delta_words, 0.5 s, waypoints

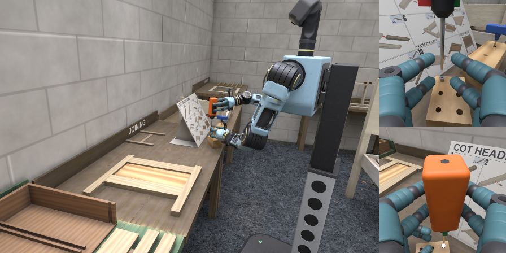R 161 345 1490, -94 24 -23, -24 -1 97, 34, tips 18 -23 129, 19 27 131, -19 28 131, -19 -23 129. L 175 489 1454, -41 7 91, 91 0 41, 20, tips 19 18 131, 19 -18 131, -19 -18 131, -19 18 131. Base. Camera 1376, 1 31 95, 100 -4 0

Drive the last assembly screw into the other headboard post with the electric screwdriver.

R down 20 tipright 1 close 15t500538477i500444455m500444455r500551459 L right 0 open 1t500500500i500500499m500500500r500500500 B500500500
